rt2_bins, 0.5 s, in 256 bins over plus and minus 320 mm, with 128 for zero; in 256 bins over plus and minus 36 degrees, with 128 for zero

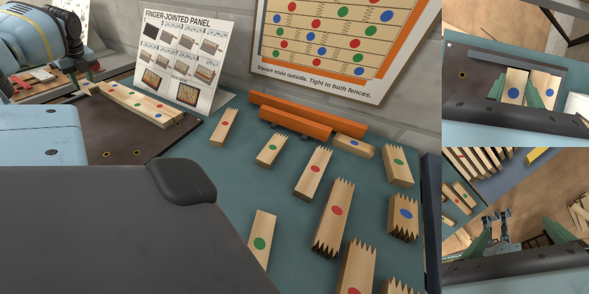R 305 -306 1158, 0 0 -100, 0 -100 0, 110. L 121 896 927, -13 29 -95, 93 37 -1, 39. Base. Head 57 44. Camera 181 69 1244, 39 61 -69, 84 -54 0

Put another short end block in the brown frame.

0 128 128 128 128 128 128 0 129 128 118 128 128 126 178 128 128 128 128 128
